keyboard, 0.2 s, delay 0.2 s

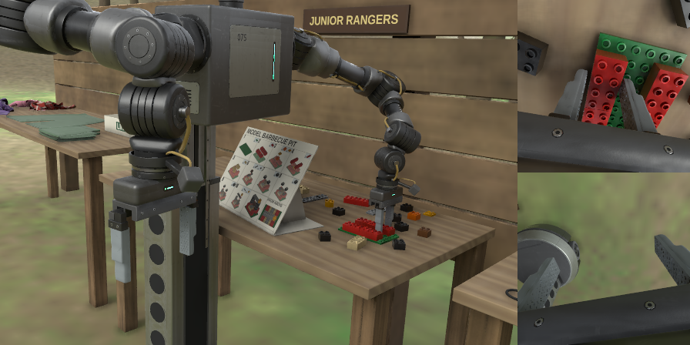R -134 289 675, 0 100 0, -58 0 -81, 110. L 401 515 1503, 0 100 0, -74 0 -68, 39. Base. Camera 541, 1 23 97, 100 -3 0

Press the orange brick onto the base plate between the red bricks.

L> d6 r21 w7 z13
